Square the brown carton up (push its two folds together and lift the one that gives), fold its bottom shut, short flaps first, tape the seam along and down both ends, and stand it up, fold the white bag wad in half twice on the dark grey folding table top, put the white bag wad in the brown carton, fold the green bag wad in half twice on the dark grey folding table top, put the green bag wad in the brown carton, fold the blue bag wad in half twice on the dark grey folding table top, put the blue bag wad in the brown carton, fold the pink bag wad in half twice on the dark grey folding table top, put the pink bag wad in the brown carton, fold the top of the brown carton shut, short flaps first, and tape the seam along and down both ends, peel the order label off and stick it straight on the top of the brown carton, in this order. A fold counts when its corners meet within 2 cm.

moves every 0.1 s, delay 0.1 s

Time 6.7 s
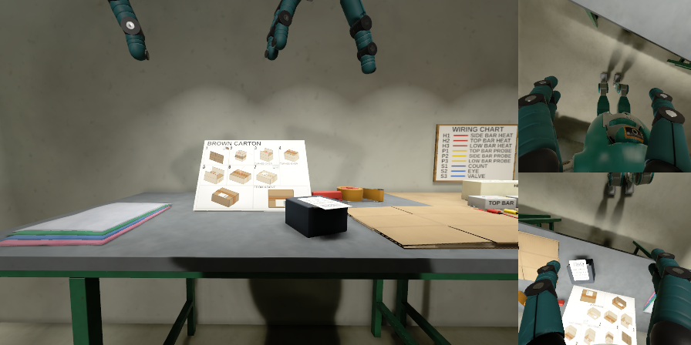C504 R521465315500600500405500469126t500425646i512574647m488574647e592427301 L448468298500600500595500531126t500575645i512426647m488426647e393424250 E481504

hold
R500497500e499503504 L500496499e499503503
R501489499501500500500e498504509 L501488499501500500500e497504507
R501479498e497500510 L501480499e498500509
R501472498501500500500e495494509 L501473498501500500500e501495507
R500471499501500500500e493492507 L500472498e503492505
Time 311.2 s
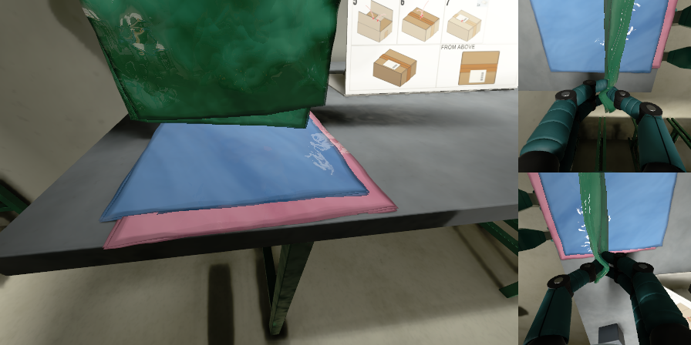C541 R511493312500600501494499600000t500491644i512503646m488503646e585449308 L468492310500600501506501400000t500510644i512498645m488498646e398450288 E493540

L500500491
R501500499
hold
L499500500500499499500
hold
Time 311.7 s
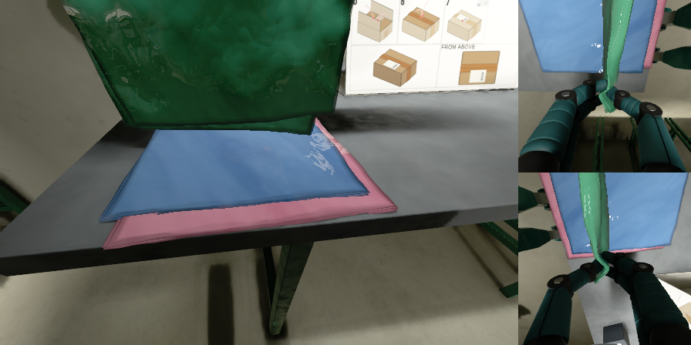C541 R512493306500600500494500600000t500491644i512503646m488503646e586449307 L468492304500600500506500400000t500510644i512498645m488498646e397449288 E493540

L499499500500500500500
L499499500
hold
R501498500 L499498500
R500492500501499500500e500495498 L499492499e501495499
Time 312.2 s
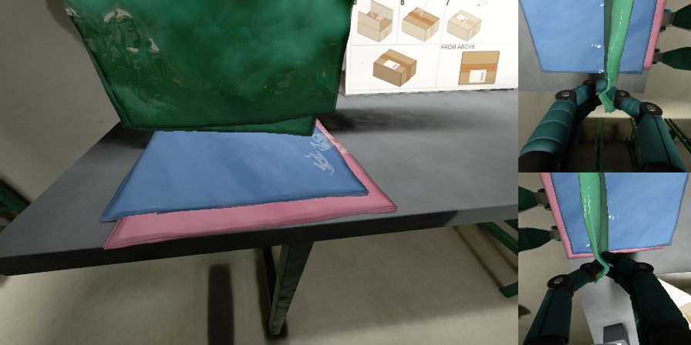C541 R512493306500600500494500600000t500491644i512503646m488503646e586449307 L468492304500600500506500400000t500510644i512498645m488498646e397450288 E493540

R500482500e499488496 L499482499501500500500e502489496
R501473500501500500500e499480493 L499473499502500500500e502480493
R501470499501500500500e500477492 L500470499e503477492
R501473499501500500500e499479491 L499472499501500501500e504478492
R501476500e500480490 L499476500e504480490
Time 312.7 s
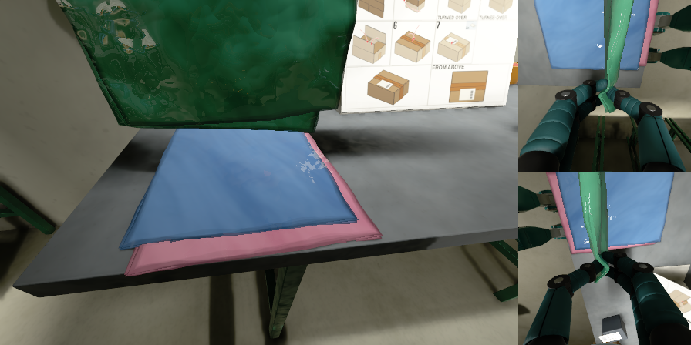C541 R512491305500600502493498600000t500491644i512503646m488503646e586451304 L469490302500600502506502400000t500510644i512498645m488498646e398453284 E493540

R501480500e500480488 L499481500e503481488
R501485500e500483487 L499486500499500500500e503484487
R500494501498500500500e500490486 L499494501498500500500e504489486
R500503502e499501491 L499502502497500500500e503500491
R501506502498500499500 L499506501
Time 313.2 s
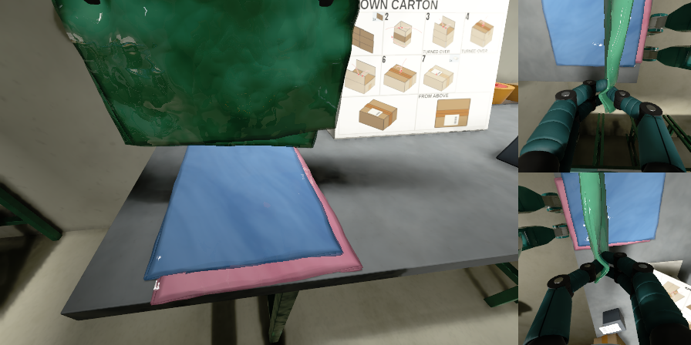C541 R512498303500600501494499600000t500491644i512503646m488503646e585457296 L469496301500600501506501400000t500510644i512498645m488498646e401458277 E493540

hold
hold
hold
hold
hold
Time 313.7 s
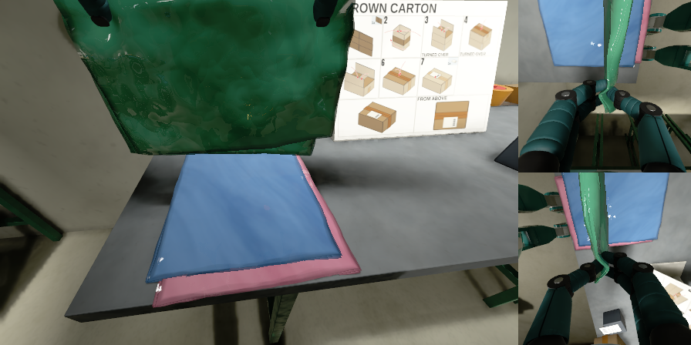C541 R512500304500600500494500600000t500491644i512503646m488503646e585459295 L469499301500600500506500400000t500510644i512498645m488498646e401460276 E493540

B500497500
B499493500
R502499500 B498488500
L501498500 B497484500
B497480500
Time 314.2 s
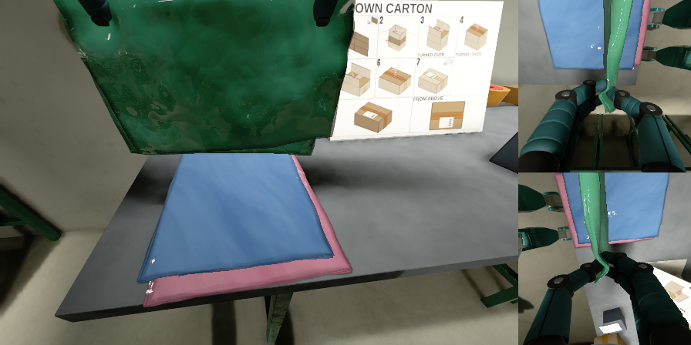C541 R512500304500600500494500600000t500491644i512503646m488503646e584459295 L469499301500600500506500400000t500510644i512498645m488498646e401460276 E493540

B497477500
B497474500
B496471500
B495468500
B495466500
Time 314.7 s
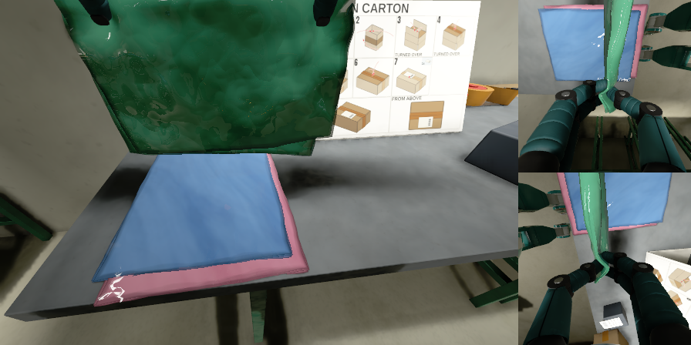C541 R512500304500600500494500600000t500491644i512503646m488503646e585459295 L469498301500600500506500400000t500510644i512498645m488498646e402460276 E493540

B495465500
B495464500
B494462500
B494462499
B495462499
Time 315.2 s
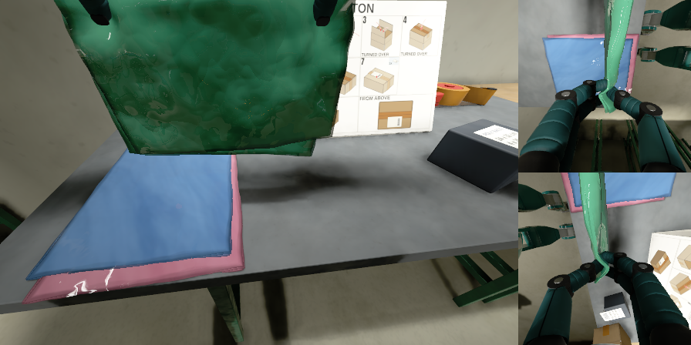C541 R512500304500600500494500600000t500491644i512503646m488503646e583459295 L469498301500600500506500400000t500510644i512498645m488498646e399460276 E493540

B495463500
B495464500
B495465500
B495467500
B495470500
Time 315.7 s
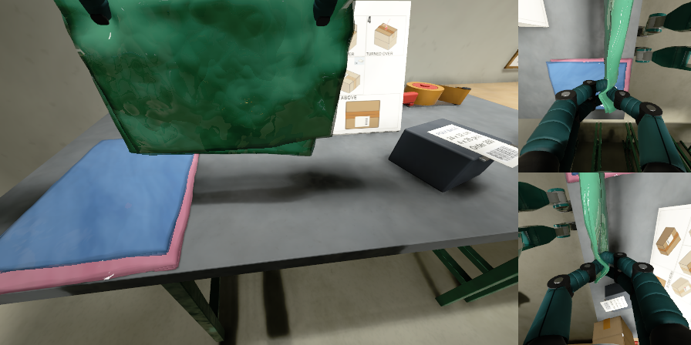C541 R512500304500600500494500600000t500491644i512503646m488503646e585459295 L469498301500600500506500400000t500510644i512498645m488498646e401460276 E493540

B496473500
B497476500
B497479500
B498483500
B498487500
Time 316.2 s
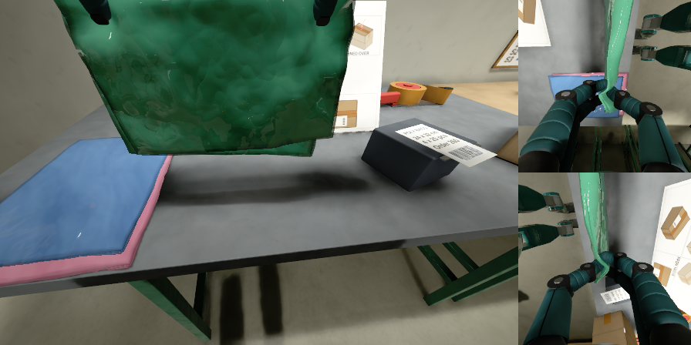C541 R512500304500600500494500600000t500491644i512503646m488503646e584459295 L469498301500600500506500400000t500510644i512498645m488498646e400460276 E493540

B499491500
hold
hold
hold
hold
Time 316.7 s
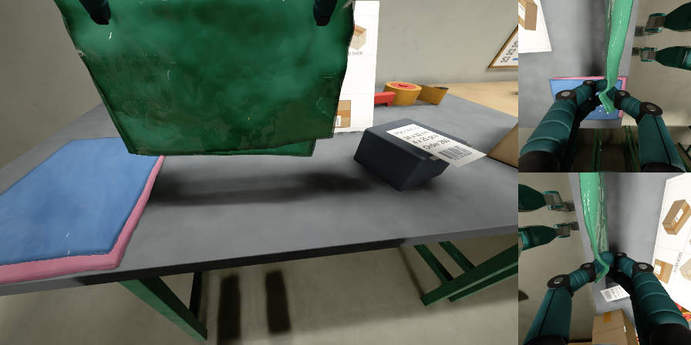C541 R512500304500600500494500600000t500491644i512503646m488503646e585459295 L469498301500600500506500400000t500510644i512498645m488498646e402460276 E493540

hold
hold
R502513488e506497498 L502513488e495497496
R503527476e511501496 L504527476e491501494
R505532471e511509497 L504532471e491509495
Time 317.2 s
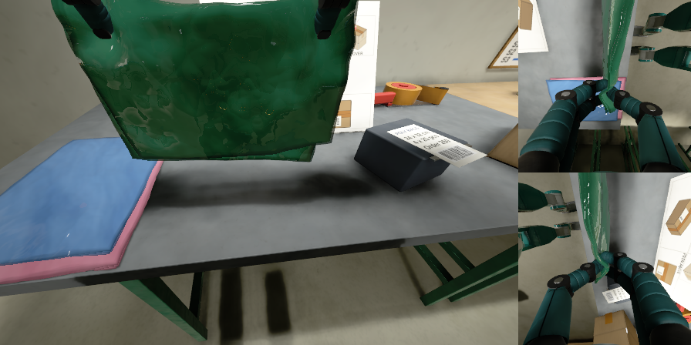C541 R513504300501600500494500600000t500491644i512503646m488503646e586458295 L469502298500600500506500400000t500510644i512498645m488498646e401459275 E493540

R505532472 L504531472
R505532478 L504531477
R503530485499500500500 L502529484
R501527496498500500500 L500527495498500499500
R500524507497500500500 L499524506497500499500
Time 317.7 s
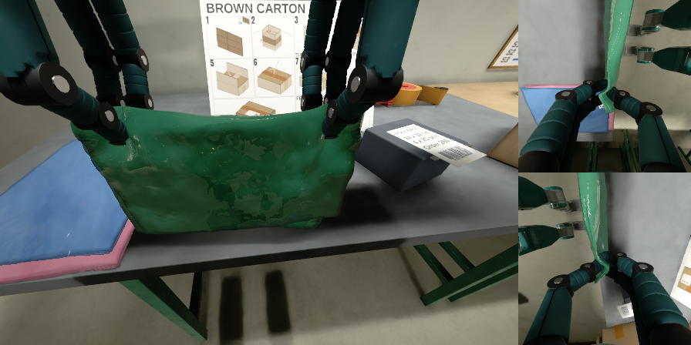C541 R514520289500600499494501600000t500491644i512503646m488503646e589466294 L471519286500600500506500400000t500510644i512498645m488498646e398467274 E493540

R499522514496500500500 L498523514496500500500
R499522517496500500500 L497522517496500500500
R498521521497500500500 L497521520497500500500
R498520524497500500500 L496521523497500500500
R498520526497500500500 L496521525497500500500
